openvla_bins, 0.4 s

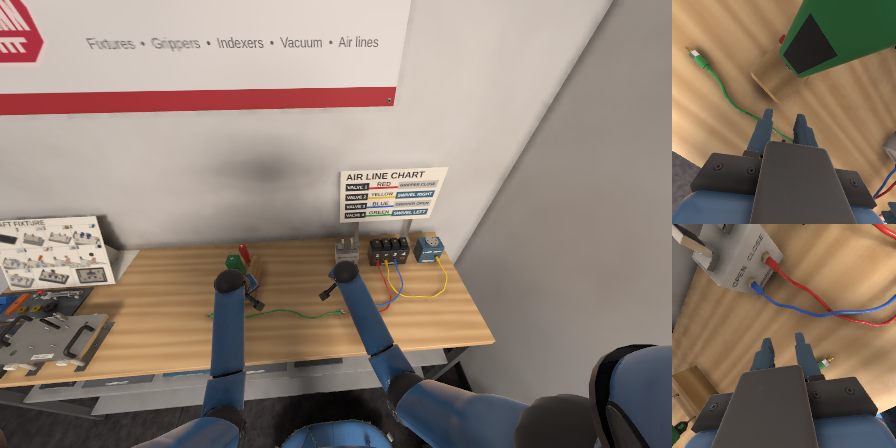R 21 221 869, -3 34 94, 81 56 -18, 32. L -319 252 824, -11 40 91, 76 -56 34, 32. Base. Camera 1748, 0 -73 -69

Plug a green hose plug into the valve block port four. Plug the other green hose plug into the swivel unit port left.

125 136 123 114 151 146 87 110 132 126 123 105 114 87 128 128 128
